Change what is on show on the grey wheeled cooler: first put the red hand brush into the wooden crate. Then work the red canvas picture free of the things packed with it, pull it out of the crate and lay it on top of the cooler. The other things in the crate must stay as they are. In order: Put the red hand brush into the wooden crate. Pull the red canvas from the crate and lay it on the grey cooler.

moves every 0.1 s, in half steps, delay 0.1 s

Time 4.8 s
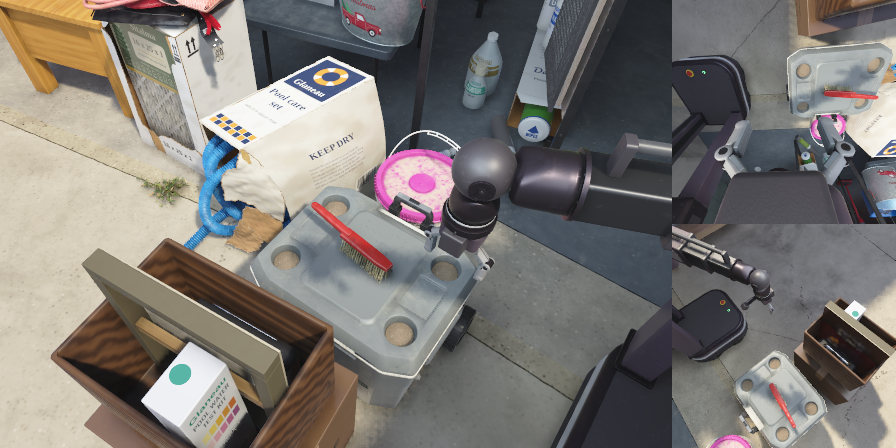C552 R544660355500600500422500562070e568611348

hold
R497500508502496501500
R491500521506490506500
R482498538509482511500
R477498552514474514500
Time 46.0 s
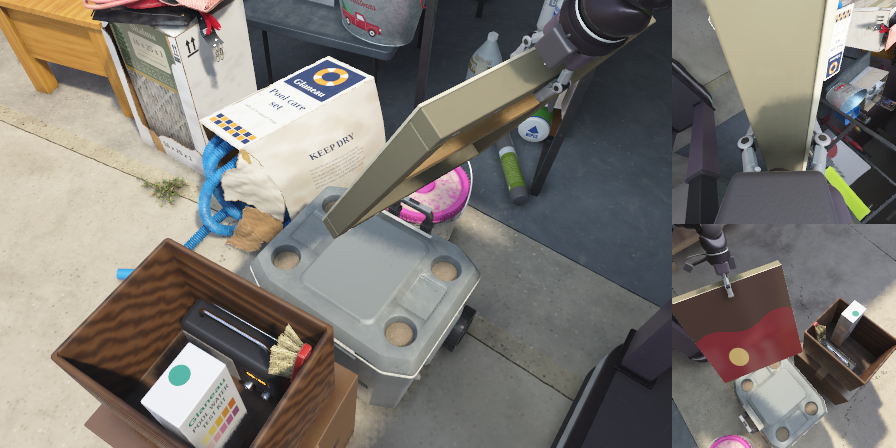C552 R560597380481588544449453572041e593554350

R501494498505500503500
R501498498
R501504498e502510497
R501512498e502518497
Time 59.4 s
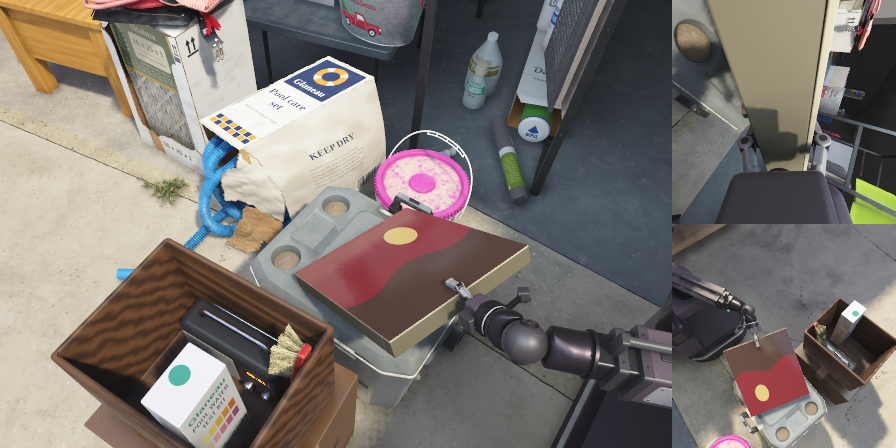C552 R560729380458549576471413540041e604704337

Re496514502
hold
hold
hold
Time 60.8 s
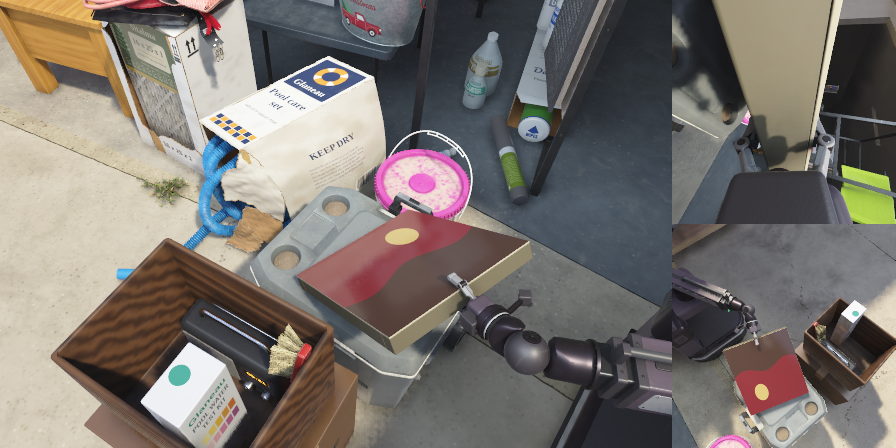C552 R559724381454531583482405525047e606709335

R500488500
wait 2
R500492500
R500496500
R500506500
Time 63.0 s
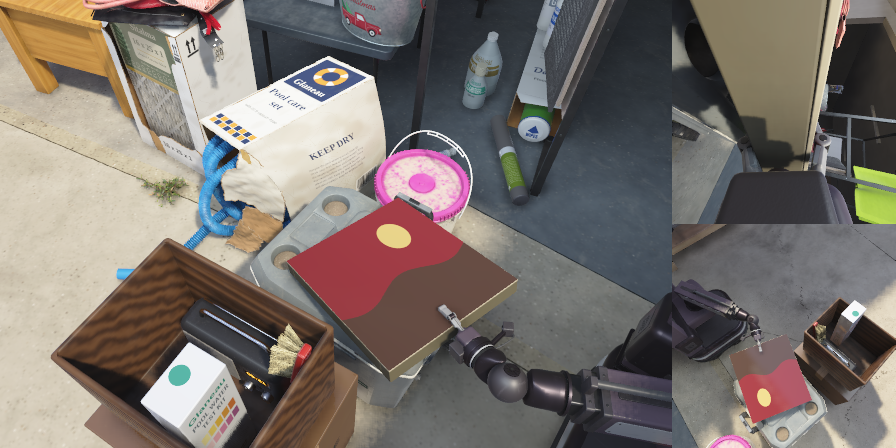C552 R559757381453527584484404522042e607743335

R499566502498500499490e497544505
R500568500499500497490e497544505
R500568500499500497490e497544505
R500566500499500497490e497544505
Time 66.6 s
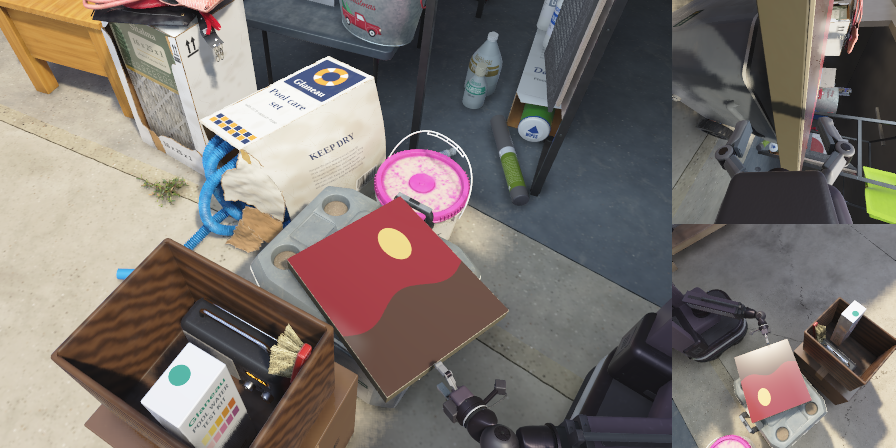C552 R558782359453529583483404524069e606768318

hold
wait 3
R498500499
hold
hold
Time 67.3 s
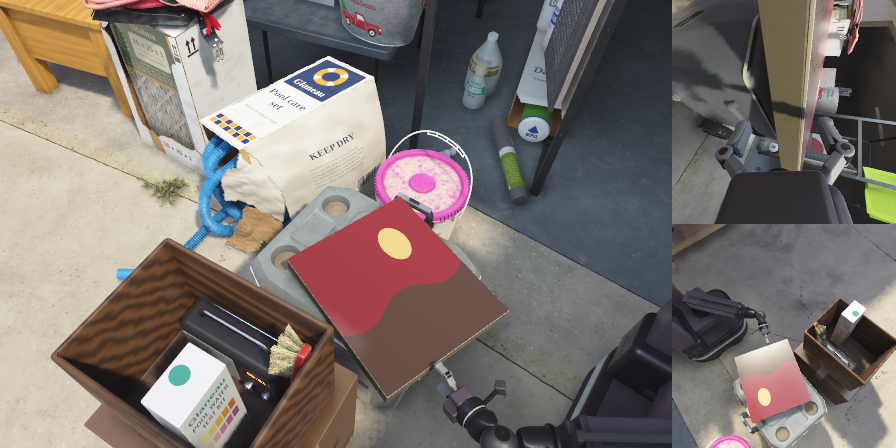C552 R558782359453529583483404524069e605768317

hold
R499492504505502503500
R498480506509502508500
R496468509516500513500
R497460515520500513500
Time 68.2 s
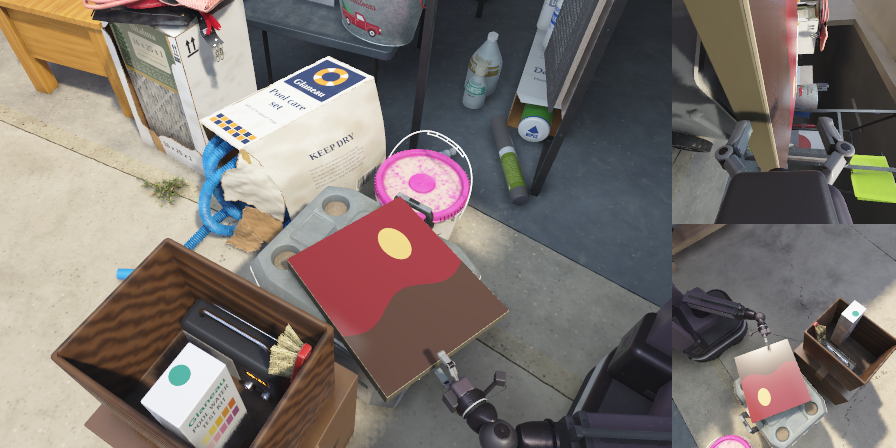C552 R557772366451509587495400508069e606768322

R503498543
R501498546
R495496552
R494496549
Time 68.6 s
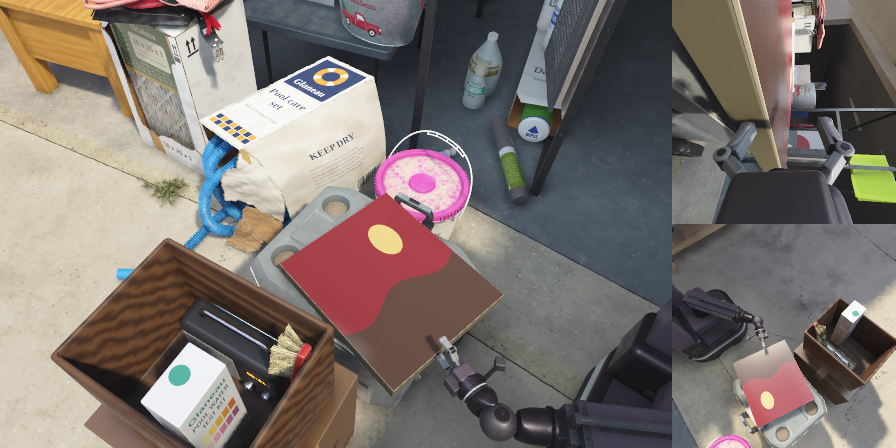C552 R558772373451509587495400508069e607768327

R496498538
R496498531
R499498523
R499500516
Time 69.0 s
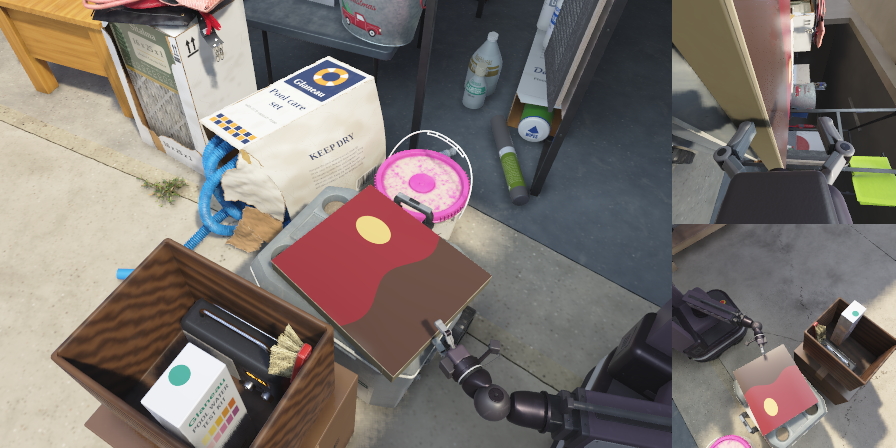C552 R557772383451508587496400507069e605768335

R499500509
hold
hold
R500498486
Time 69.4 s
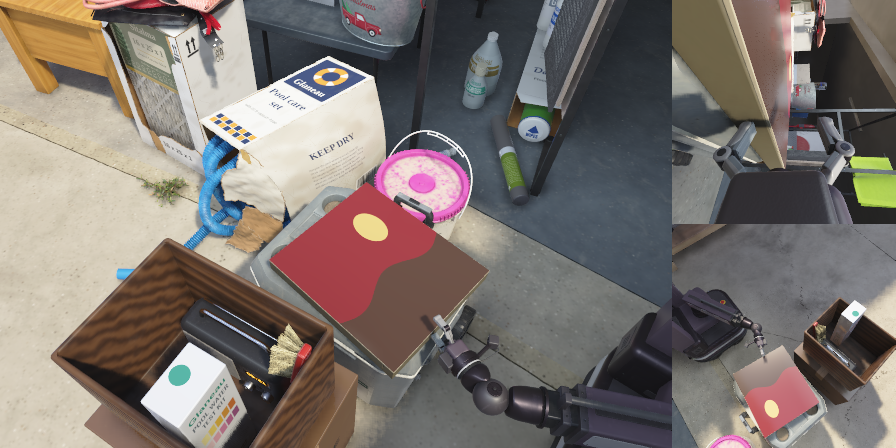C552 R557772384451509587495400507069e605768336

R500498467
R501498448502498501500
R500498435
R500498428
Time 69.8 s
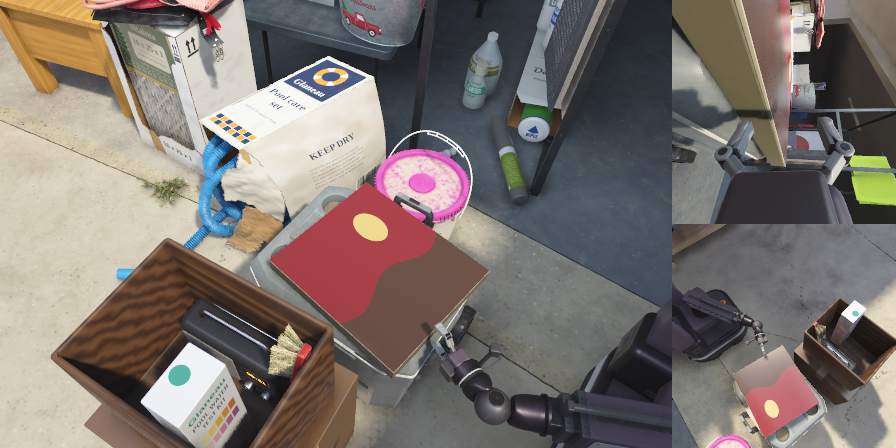C552 R557772378451508587496400507069e606768331

R498498431
R497498443501500498500
R496500459
R497500479
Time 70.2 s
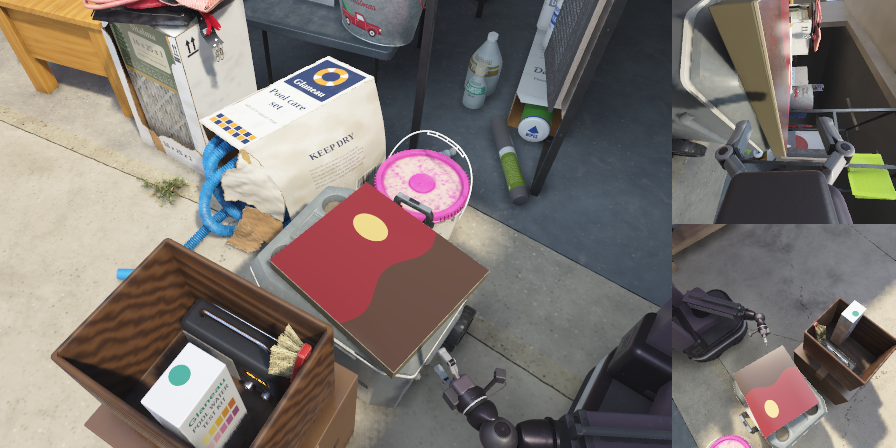C552 R557772363451507587496400506069e606768320

hold
hold
hold
hold
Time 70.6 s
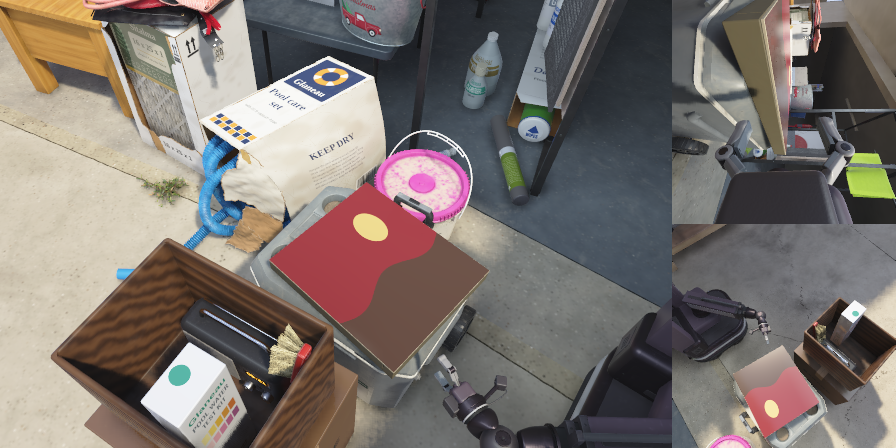C552 R556772361451507587495400506069e605768317

hold
hold
hold
hold
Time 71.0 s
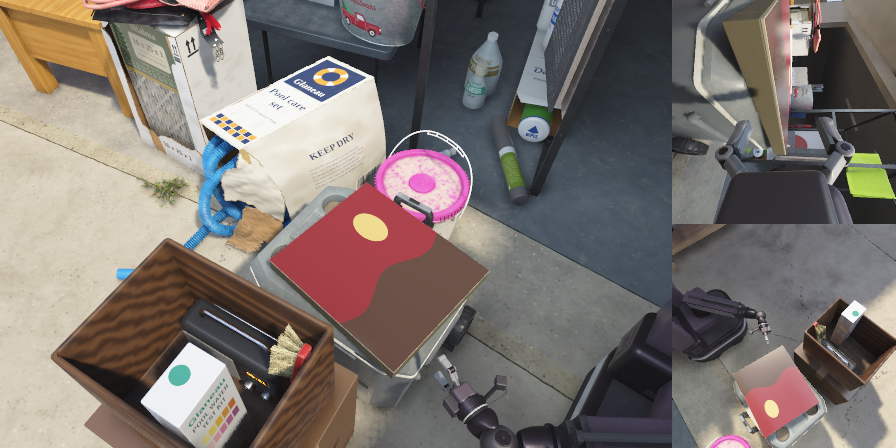C552 R556772361451507587495400506069e605768318

hold
hold
hold
hold
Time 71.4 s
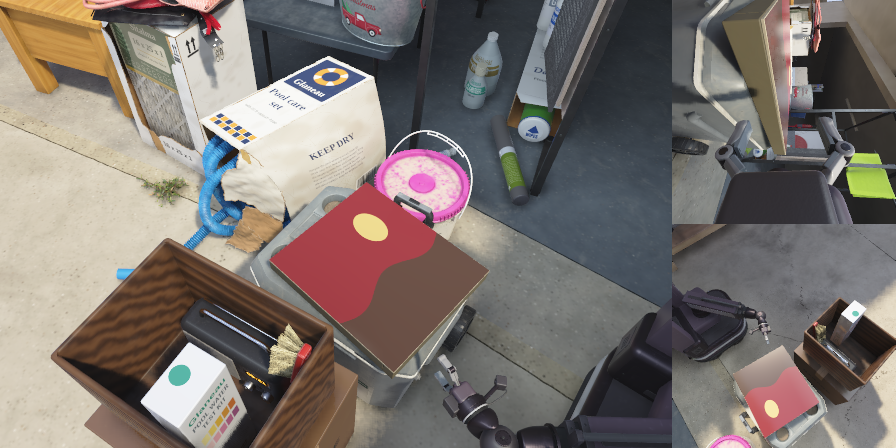C552 R556772361451507587495400506069e605768318

done
